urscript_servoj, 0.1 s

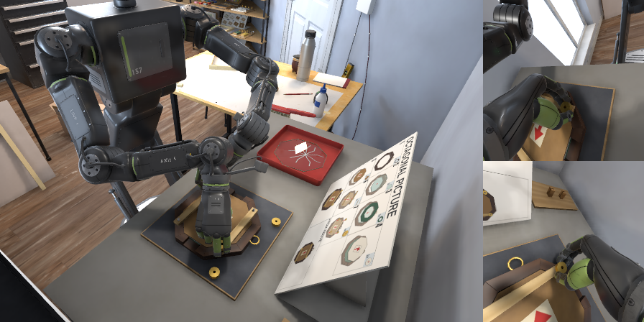R joints 47 13 -41 79 1 -101 75, 597 -180 52, 1 0 -100, 68 -73 1, 16, tips 15 31 124, 24 62 125, 6 63 126, -10 43 56, -22 42 51. L joints 71 10 -83 70 107 -75 -75, 435 -58 53, 0 0 -100, 61 79 0, 16, tips 17 -31 124, 24 -61 125, 6 -63 126, -10 -43 56, -22 -42 51. Torso joints 462. Base. Camera 879 -453 632, -50 59 -64, 74 67 4
servoj([0.8259, 0.2240, -0.7141, 1.3753, 0.0131, -1.7694, 1.3039]) # right
rq_move(212) # right
set_thumb([0.015, 0.031, 0.124]) # right
set_index([0.024, 0.062, 0.125]) # right
set_middle([0.006, 0.063, 0.126]) # right
set_ring([-0.010, 0.043, 0.056]) # right
set_little([-0.022, 0.042, 0.051]) # right
servoj([1.2447, 0.1803, -1.4477, 1.2167, 1.8700, -1.3022, -1.3043]) # left
rq_move(212) # left
set_thumb([0.017, -0.031, 0.124]) # left
set_index([0.024, -0.061, 0.125]) # left
set_middle([0.006, -0.063, 0.126]) # left
set_ring([-0.010, -0.043, 0.056]) # left
set_little([-0.022, -0.042, 0.051]) # left
set_torso([0.462])
set_base([0.000, 0.000, 0.0000])

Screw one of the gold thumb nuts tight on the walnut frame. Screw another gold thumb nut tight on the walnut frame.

servoj([0.8234, 0.2343, -0.7155, 1.3890, 0.0265, -1.7549, 1.2780]) # right
rq_move(201) # right
set_thumb([0.015, 0.028, 0.124]) # right
set_index([0.024, 0.065, 0.125]) # right
set_middle([0.006, 0.066, 0.126]) # right
set_ring([-0.010, 0.041, 0.056]) # right
servoj([1.2414, 0.1927, -1.4457, 1.2356, 1.8606, -1.2815, -1.2681]) # left
rq_move(202) # left
set_thumb([0.017, -0.028, 0.124]) # left
set_index([0.024, -0.064, 0.125]) # left
set_middle([0.006, -0.066, 0.125]) # left
set_ring([-0.010, -0.044, 0.055]) # left
set_little([-0.021, -0.041, 0.051]) # left
set_base([0.000, 0.000, -0.0004])
